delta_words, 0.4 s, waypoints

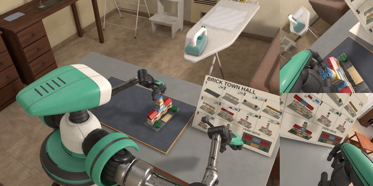R 334 1046 807, 0 100 1, 88 0 48, 19, tips 17 23 106, 17 70 108, 6 43 74, -10 40 66, -21 39 60. L 30 995 1141, -1 100 -2, -65 -2 -76, 16, tips 17 -25 107, 17 -67 108, 6 -45 63, -10 -42 56, -22 -42 51. Base. Camera 1148, -5 64 77, 100 8 0

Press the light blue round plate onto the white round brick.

R right 0 open 1t500499500i500501500m500500501r500500500l500500500 L up 8 open 1t500501500i500499500m500500500r500501500l501500500
